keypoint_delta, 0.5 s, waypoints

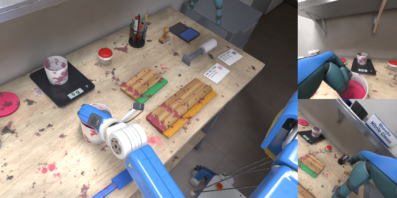R 255 446 778, 0 100 0, -74 0 67, 96, tips 15 -12 123, 21 106 124, 4 106 125. L -78 643 473, -3 73 68, 96 21 -17, 0, tips 21 -44 80, 17 -48 125, 6 -44 75. Camera 786, 11 76 64, 99 -14 0

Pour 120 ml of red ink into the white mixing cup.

R500500500499501500499500500 L535548426467450541466454529t500500500i500500500m500500500
